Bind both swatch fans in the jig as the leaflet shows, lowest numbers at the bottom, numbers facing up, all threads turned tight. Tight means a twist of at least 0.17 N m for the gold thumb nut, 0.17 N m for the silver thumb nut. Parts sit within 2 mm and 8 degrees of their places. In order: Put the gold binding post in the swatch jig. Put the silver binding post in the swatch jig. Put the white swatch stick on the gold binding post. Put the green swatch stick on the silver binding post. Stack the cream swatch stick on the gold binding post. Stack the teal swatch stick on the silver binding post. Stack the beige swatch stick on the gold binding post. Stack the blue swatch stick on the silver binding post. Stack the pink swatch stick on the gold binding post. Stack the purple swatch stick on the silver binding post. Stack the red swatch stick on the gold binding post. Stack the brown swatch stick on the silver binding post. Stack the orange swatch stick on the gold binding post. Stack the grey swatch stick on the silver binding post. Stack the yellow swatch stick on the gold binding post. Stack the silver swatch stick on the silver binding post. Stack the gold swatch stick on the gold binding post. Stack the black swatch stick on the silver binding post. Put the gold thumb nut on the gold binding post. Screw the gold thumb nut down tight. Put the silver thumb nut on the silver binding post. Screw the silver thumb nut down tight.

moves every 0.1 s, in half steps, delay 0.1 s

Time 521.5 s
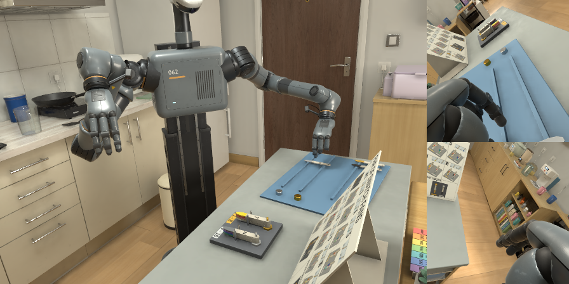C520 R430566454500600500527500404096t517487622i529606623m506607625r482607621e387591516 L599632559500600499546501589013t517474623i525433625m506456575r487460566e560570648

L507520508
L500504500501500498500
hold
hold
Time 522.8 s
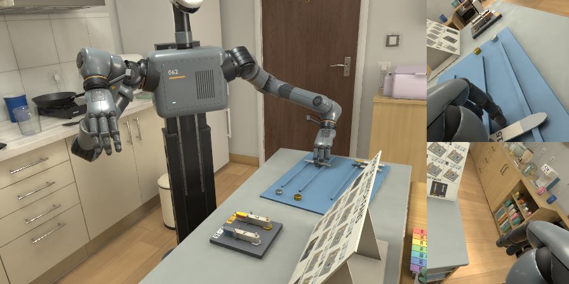C520 R430566454500600500527500404096t517487622i529606623m506607625r482607621e386591516 L600642561500600500546500589013t517474623i525433625m506456575r487460566e560573646

hold
Lt500495500i499505500
Lt500496500i499505500
Lt500496500
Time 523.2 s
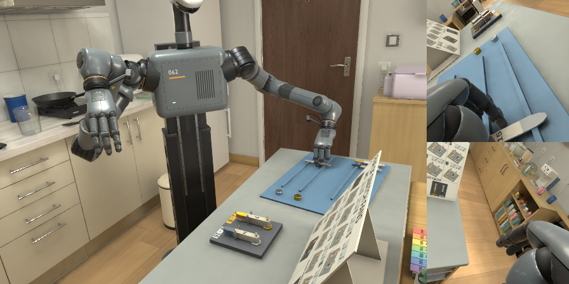C520 R430566454500600500527500404096t517487622i529606623m506607625r482607621e387591516 L600642561500600500546500589006t517470624i525438625m506456575r487460566e560573646

L500500500t500495500i499505500
Lt501497499i500502499
Lt501496498i500504498m500500497r500500498
Lt501494498i500506498r500500497
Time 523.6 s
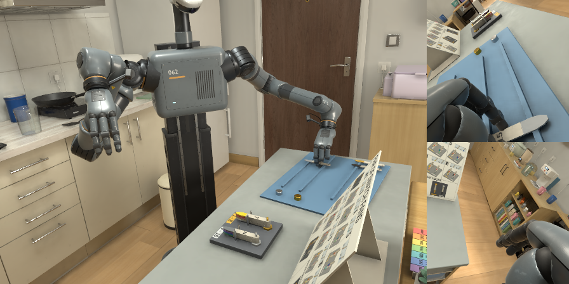C520 R430566454500600500527500404096t517487622i529606623m506607625r482607621e387591516 L600642561500600500546500589004t516468624i525440625m506456575r487460566e560573646

Lm500500497
Lm500500497r500500497
hold
hold
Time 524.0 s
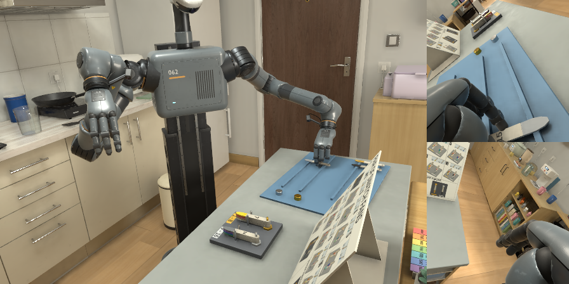C520 R430566454500600500527500404096t517487622i529606623m506607625r482607621e387591516 L600642561500600500546500589003t516468623i525441625m506456571r487460563e560573646

L498496499
L493476492
L485452480
L467444455500498500500
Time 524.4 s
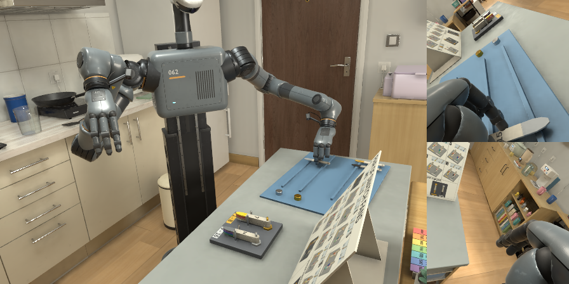C520 R430566454500600500527500404096t517487622i529606623m506607625r482607621e387591516 L599639560500600500546500589003t516468623i525441625m506456570r487460562e560573647

L450446432500496500500
L440460416499496502500
L435476412499496502500
L435490412499496502500
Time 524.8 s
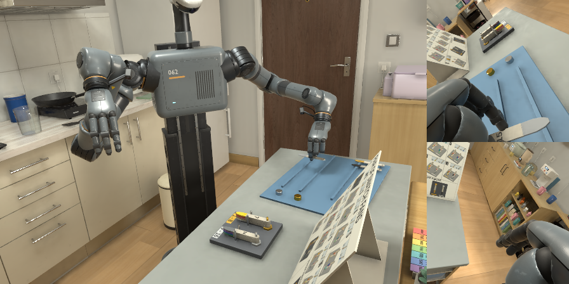C520 R429566454500600500527500404096t517487622i529606623m506607625r482607621e386591516 L588629545499600500544500590003t516468623i525441625m506456570r487460562e563572645

L433496411499496502500
L435496409499496502500
L432496409499494502500
L432498409
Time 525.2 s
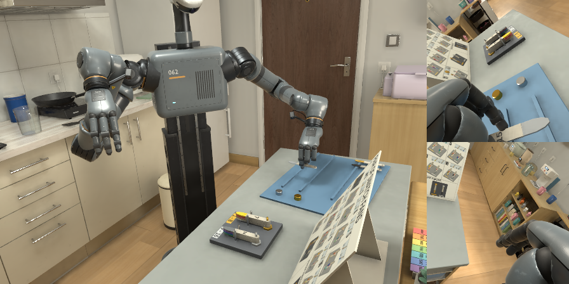C520 R430566454500600500527500404096t517487622i529606623m506607625r482607621e386591516 L574628525498600500541500591003t516468623i525441625m506456570r487460562e571577635

L433498411497496500500
L435498409497496500500
L435498409499496502500e506550410
L433498411499496502500e495552404
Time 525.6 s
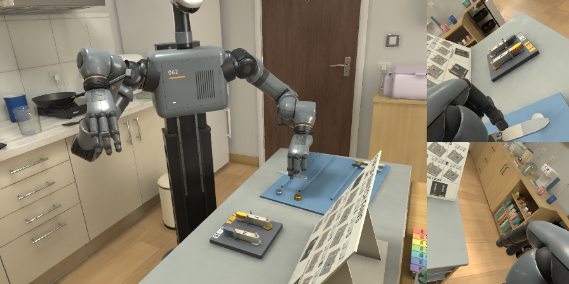C520 R430566454500600500527500404096t517487622i529606623m506607625r482607621e386591516 L560627506498600500538501592003t516468623i525441625m506456570r487460562e577585618

L432498409499494502500
L432498409
L432498409497496500500
L433498411497496500500
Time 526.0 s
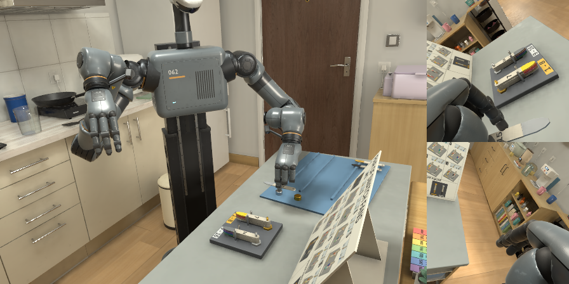C520 R430566454500600500527500404096t517487622i529606623m506607625r482607621e386591516 L547627489497600500535501594003t516468623i525441625m506456570r487460562e576595596

L433498411499496502500
L435498412499496502500
L435498412499496502500
L435500412499494502500
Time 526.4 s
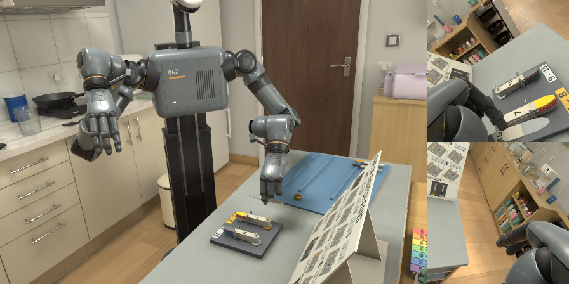C520 R430566454500600500527500404096t517487622i529606623m506607625r482607621e386591516 L531627467497600499532502595003t516468623i525441625m506456570r487460562e569599574

L433500411
L440506424497496500500
L446514439
L460524463499498502500
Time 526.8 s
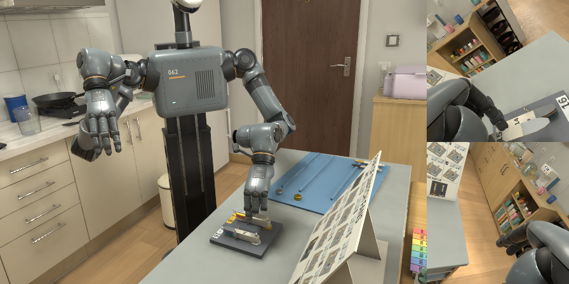C520 R429566454500600500527500404096t517487622i529606623m506607625r482607621e386591516 L517627449496600499529502596003t516468623i525441625m506456570r487460562e560599555

L474528482
L487522494
hold
hold
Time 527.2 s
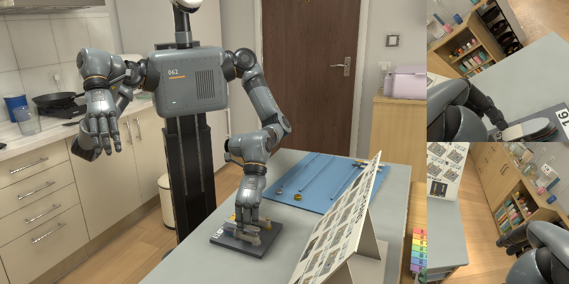C520 R430566454500600500527500404096t517487622i529606623m506607625r482607621e386591516 L512632445496600499529502596003t516468623i525441625m506456570r487460562e554599550

hold
L497504500
L494510498501498498500
L494510498
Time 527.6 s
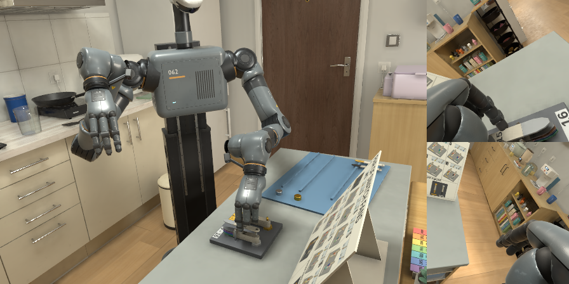C520 R430566454500600500527500404096t517487622i529606623m506607625r482607621e386591516 L512632445496600498528503596003t516468623i525441625m506456570r487460562e554599551

L497508497
L497506500
L500506503
L502506501
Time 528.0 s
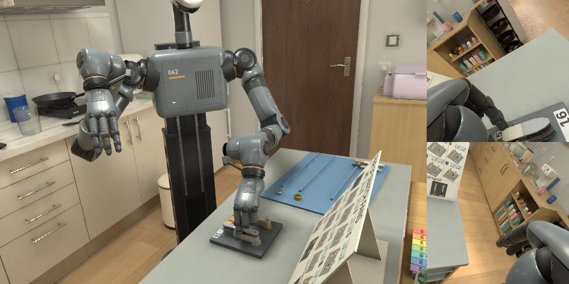C520 R430566454500600500527500404096t517487622i529606623m506607625r482607621e386591516 L511634445496600499528502596003t516468623i525441625m506456570r487460562e553599550

hold
L500500500
hold
L500500500
L500506500
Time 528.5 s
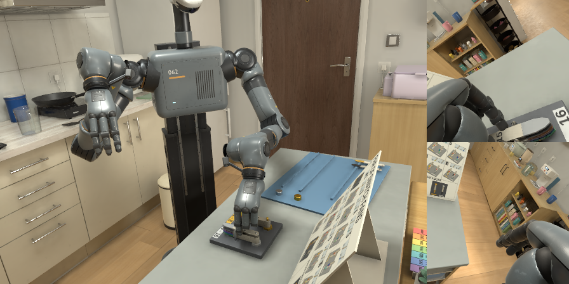C520 R430566454500600500527500404096t517487622i529606623m506607625r482607621e386591516 L511635445496600499528502596003t516468623i525440625m506456570r487460562e553599550

L500510500
L500510500
hold
hold
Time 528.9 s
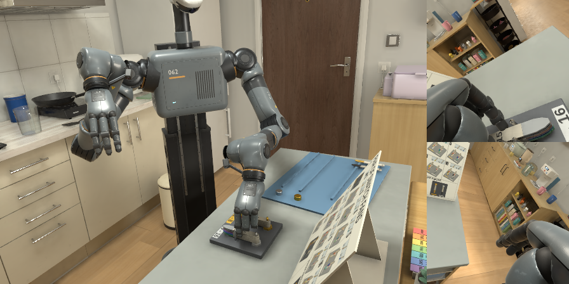C520 R430566454500600500527500404096t517487622i529606623m506607625r482607621e386591516 L511636445496600499528502596003t516468623i525440625m506456570r487460562e553599551

hold
Lt501498500i500503499
Lt500501500i500501500
Li500499500
Lt500501500i500498500
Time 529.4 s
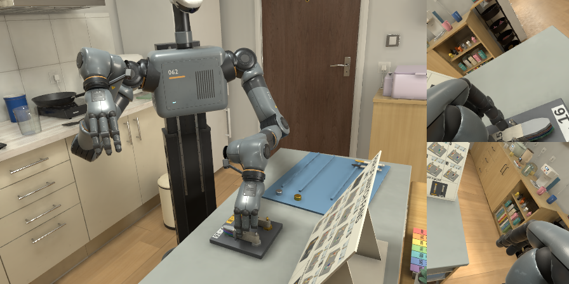C520 R430566454500600500527500404096t517487622i529606623m506607625r482607621e386591516 L511637445496600499528502596004t516469624i525440625m506456570r487460562e553599551

Lt500502500i500497500
Lt500503500i500497500
Lt501506500i501494500m500500502r500500502
Lt501504500m500500503r500500503
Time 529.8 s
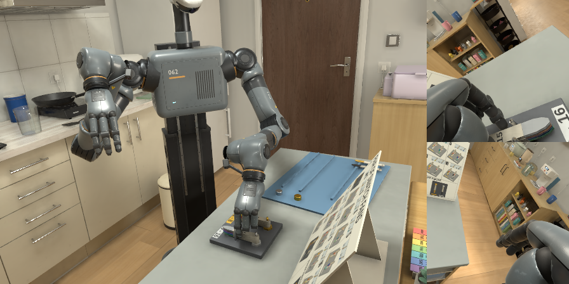C520 R430566454500600500527500404096t517487622i529606623m506607625r482607621e386591516 L511637445496600499528502596007t516471624i525437625m506456570r487460562e553599551

Lm500500504r500500504
hold
Lr500500502
Lm500500501
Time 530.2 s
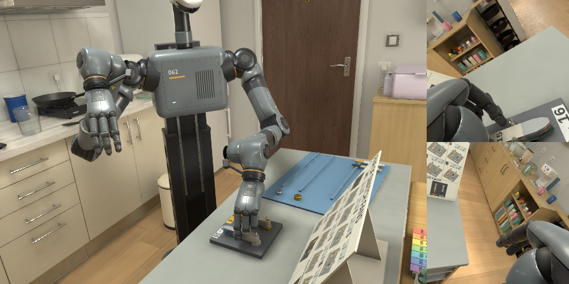C520 R430566454500600500527500404096t517487622i529606623m506607625r482607621e386591516 L511637445496600499528502596013t517474624i525433625m506456574r487460566e553599551

L507482508
L516454518
L536450539500502500500
L560472563
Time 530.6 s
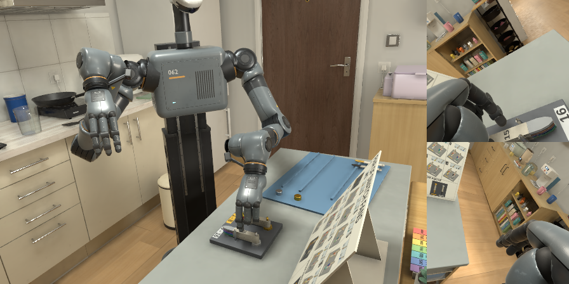C520 R429566454500600500527500404096t517487622i529606623m506607625r482607621e386591516 L513632446496600499528502596014t517475624i525432625m506456575r487460567e555599552

L574490580500504500500
L579498584
L577500583501504498500
L576502581501504498500
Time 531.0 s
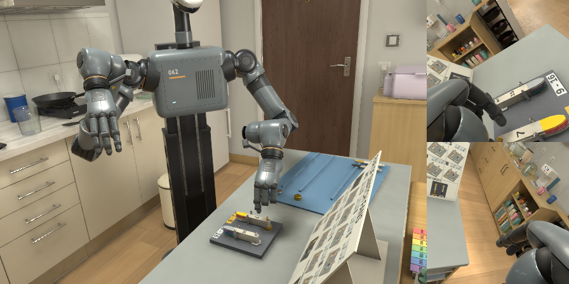C520 R430566454500600500527500404096t517487622i529606623m506607625r482607621e387591516 L529628464497600498530503595014t517475624i525432625m506456575r487460567e565600567

L576502584501504498500
L576502584503504500500
L579500581503504500500
L581500578501504498500
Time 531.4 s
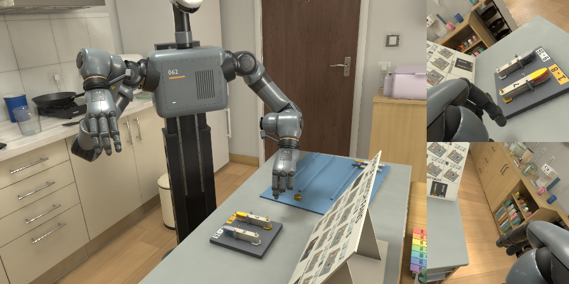C520 R430566454500600500527500404096t517487622i529606623m506607625r482607621e387591516 L545628482497600499533502594014t517475624i525432625m506456575r487460567e574597588

L585502576501504498500e521462589
L586502572501504498500e516462579
L591500568503504500500e515458571
L594500562503504500500
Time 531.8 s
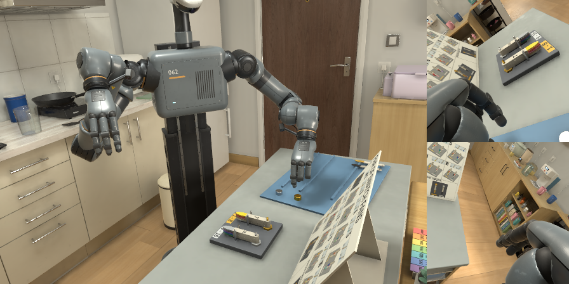C520 R430566454500600500527500404096t517487622i529606623m506607625r482607621e387591516 L561628496498600499535502594014t517475624i525432625m506456575r487460567e579589607

L596500559
L595502558500504500500
L596500559
L597500558501504498500
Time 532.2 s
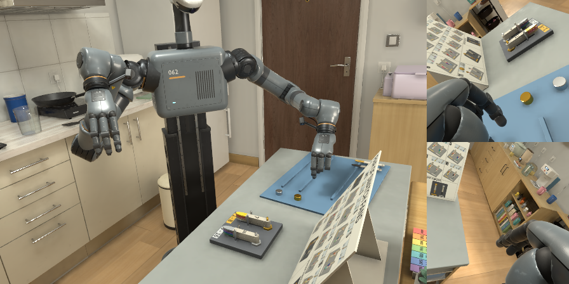C520 R430566454500600500527500404096t517487622i529606623m506607625r482607621e387591516 L584628511498600499538502592014t517475624i525432625m506456575r487460567e581580619

L596500559
L596500559501504498500
L596500559501504498500
L596502559
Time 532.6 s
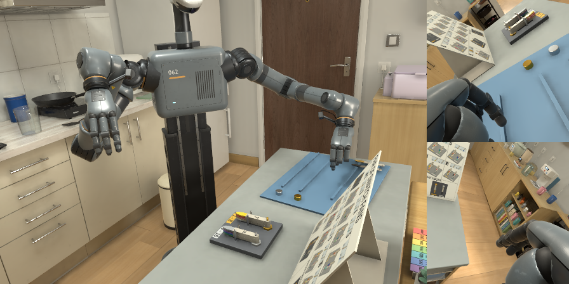C520 R430566454500600500527500404096t517487622i529606623m506607625r482607621e387591516 L605628523499600499541502591014t517475624i525432625m506456575r487460567e581576624

L596500559503502500500
L596500559501504498500
L594500555501504498500
L593500557501504498500
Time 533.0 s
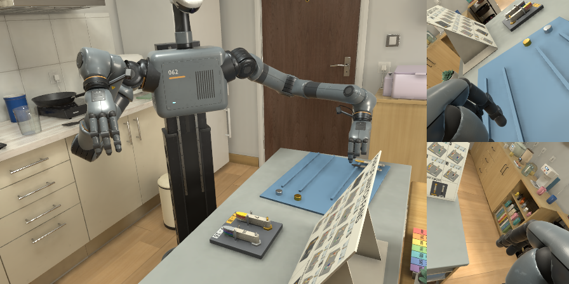C520 R430566454500600500527500404096t517487622i529606623m506607625r482607621e387591516 L623628535499600499543501590014t517475624i525432625m506456575r487460567e582574624

L593504557501504498500
L590510557501504498500
L575524547
L549540529
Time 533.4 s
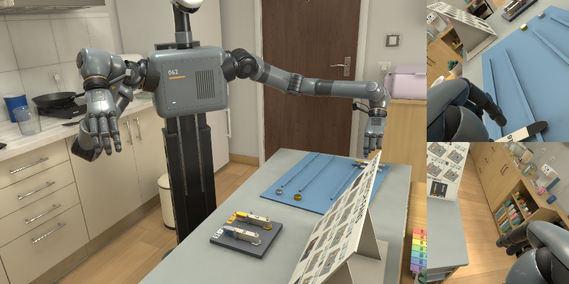C520 R430566454500600500527500404096t517487622i529606623m506607625r482607621e387591516 L643629547499600499546501589014t517475624i525432625m506456575r487460567e587572618

L524540514
L507520503
L500504500501502498500
hold
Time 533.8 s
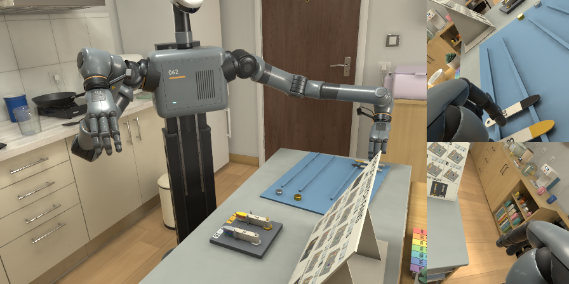C520 R430566454500600500527500404096t517487622i529606623m506607625r482607621e387591516 L650636551500600499546501589014t517475624i525432625m506456575r487460567e589573612

L499500502
L499510502
L499524502
L498532499500502500500
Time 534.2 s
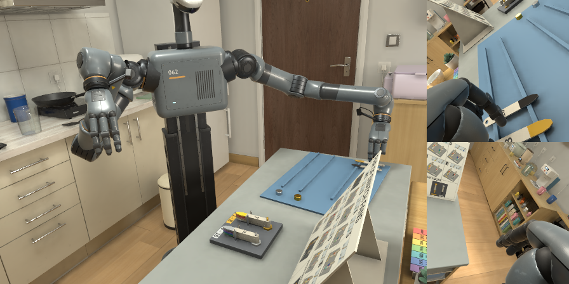C520 R430566454500600500527500404096t517487622i529606623m506607625r482607621e386591516 L650637551500600500547500588014t517475624i525432625m506456575r487460567e589573612

L498528499
L500518500
L500508500
L500502503
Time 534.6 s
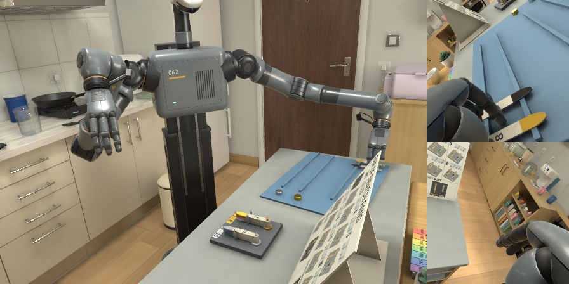C520 R430566454500600500527500404096t517487622i529606623m506607625r482607621e387591516 L650642551500600500547500588014t517475624i525433625m506456575r487460567e588575609

L500502500
hold
L500502500t500495500i499506500
L502500501
L500500500t500495500i499507500
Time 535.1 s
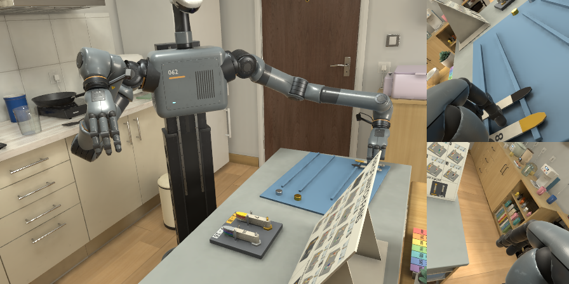C520 R429566454500600500527500404096t517487622i529606623m506607625r482607621e386591516 L650642551500600500547500588014t517475624i525433625m506456575r487460567e588575609

L502500501t500496500i499508499
Lt500496500i499507499
Lt500496500i499507499
Lt501497499i500504499m500500499r500500499
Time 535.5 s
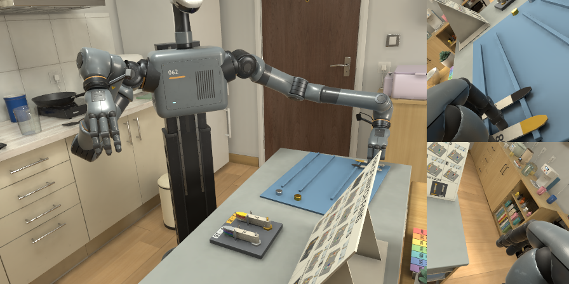C520 R430566454500600500527500404096t517487622i529606623m506607625r482607621e386591516 L650642552500600500547500588004t517469624i525440625m506456575r487460567e588575609

Lt501496498i500504498m500500497r500500497
L494488498
L486464492t501496499m500500497r500500497
L466446478500498500500m500500497e493482541
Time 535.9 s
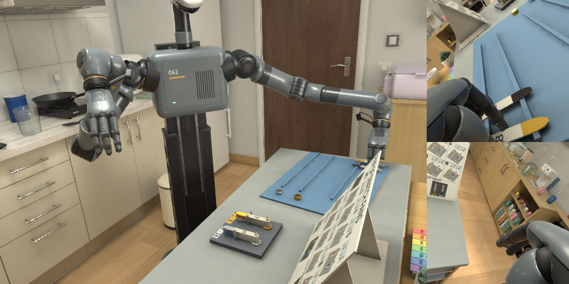C520 R430566454500600500527500404096t517487622i529606623m506607625r482607621e386591516 L650641551500600500547500588004t517469623i525441625m506456572r487460564e588575610

L439440461
L418452452500496503500r500499499
L410470446
L408484442499496502500
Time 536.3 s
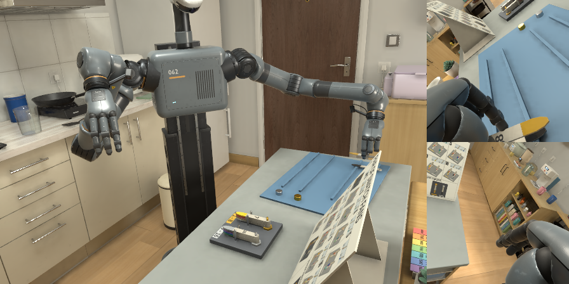C520 R430566454500600500527500404096t517487622i529606623m506607625r482607621e386591516 L638630544500600500546500589004t517469623i525441625m506456570r487459562e585573620

L407494440499494502500
L405500442
L405500442499496502500e491506508
L405500442499496502500e496504502
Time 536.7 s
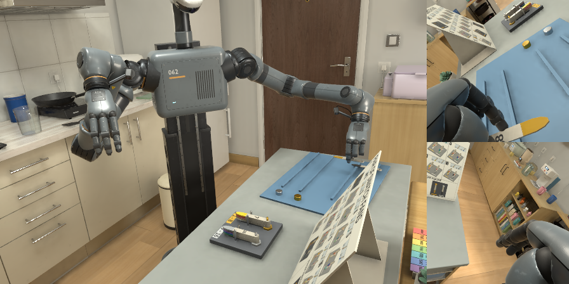C520 R430566454500600500527500404096t517487622i529606623m506607625r482607621e386591516 L618628531499600500543500590004t517469623i525441625m506456569r487459562e581575624

L407500443499496502500
L405500442499496502500
L408500442499496502500
L407498443499496502500
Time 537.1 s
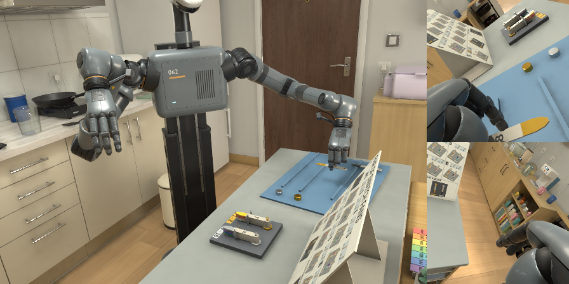C520 R430566454500600500527500404096t517487622i529606623m506607625r482607621e386591516 L600628520499600500540500592004t517469623i525441625m506456569r487459562e581576623

L405498442499496502500
L405500442499496502500
L405500439497496500500
L405500439497496500500
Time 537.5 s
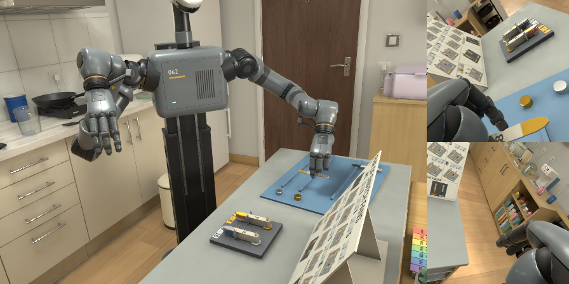C520 R430566454500600500527500404096t517487622i529606623m506607625r482607621e386591516 L580628508498600500537501593004t517469623i525441625m506456569r487459562e582580616

L408498439499496502500
L410496436499496502500
L414496431499496502500e477548423
L418496426499496502500
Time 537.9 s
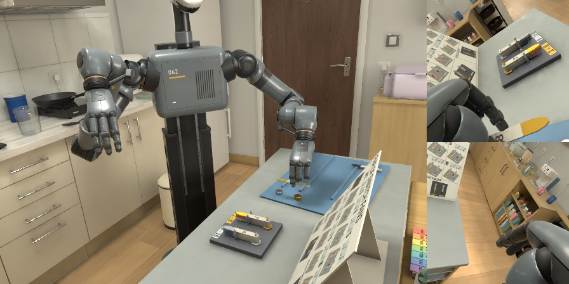C520 R430566454500600500527500404096t517487622i529606623m506607625r482607621e386591516 L560628495497600500534501594004t517469623i525441625m506456569r487459562e580589603

L419496425499496502500
L420494423499496502500
L423494423499496502500
L427498428497496500500
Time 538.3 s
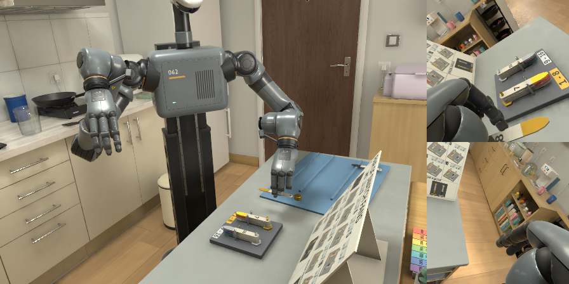C520 R430566454500600500527500404096t517487622i529606623m506607625r482607621e386591516 L542627479496600499531502595004t517469623i525441625m506456569r487459562e574597584

L435508440
L447518457499498502500
L463526476
L480524489
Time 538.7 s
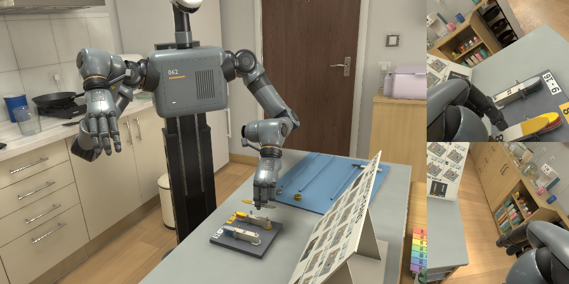C520 R429566454500600500527500404096t517487622i529606623m506607625r482607621e386591516 L527628464496600499529502596004t517469623i525441625m506456569r487459562e566600568

L494512498
hold
hold
L496506499500502497500
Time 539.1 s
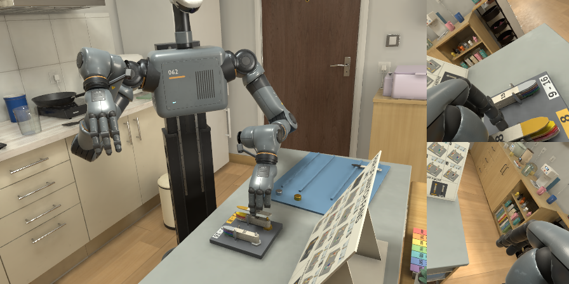C520 R430566454500600500527500404096t517487622i529606623m506607625r482607621e386591516 L523632462496600499528503596004t517469623i525441625m506456569r487459562e564601567

L490510497501506496500
L491510495503504497500
L497508497
L500506500
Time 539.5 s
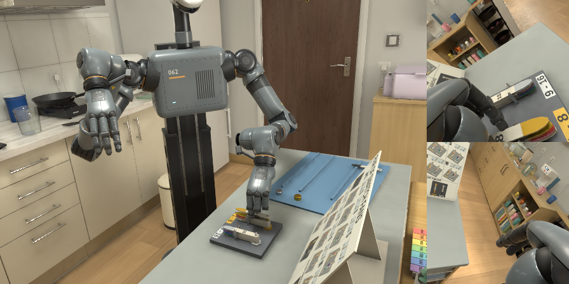C520 R430566454500600500527500404096t517487622i529606623m506607625r482607621e386591516 L521634461498600500531501595004t517469623i525441625m506456569r487459562e564601566

L500508503
hold
L500502500
hold
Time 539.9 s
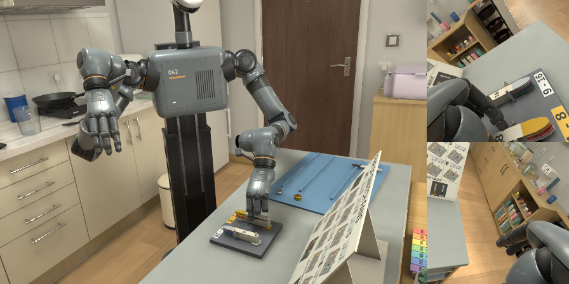C520 R430566454500600500527500404096t517487622i529606623m506607625r482607621e386591516 L521635461498600500531501595004t517469623i525441625m506456569r487459562e564601566

hold
hold
L500502500
L500506500
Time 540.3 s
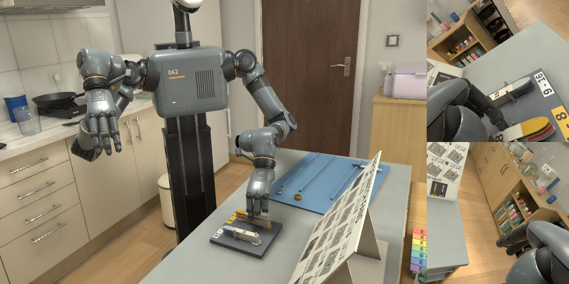C520 R430566454500600500527500404096t517487622i529606623m506607625r482607621e386591516 L521635461498600500531501595004t517469623i525441625m506456569r487459562e563601566

hold
hold
hold
Lt501498500i500501500
Lt500501500i500500501
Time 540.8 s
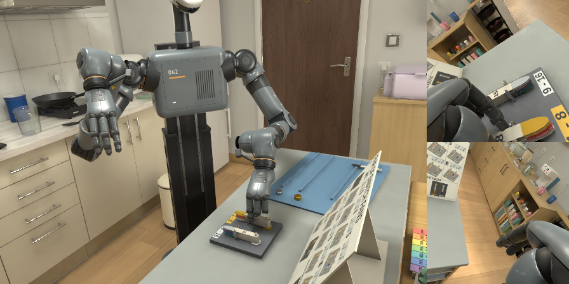C520 R430566454500600500527500404096t517487622i529606623m506607625r482607621e386591516 L521636461498600500531501595004t517469623i525441625m506456569r487459562e563601566

Li500499500
Lt500502500i500499500
Lt500502500i500498499
Lt500503500i500497500
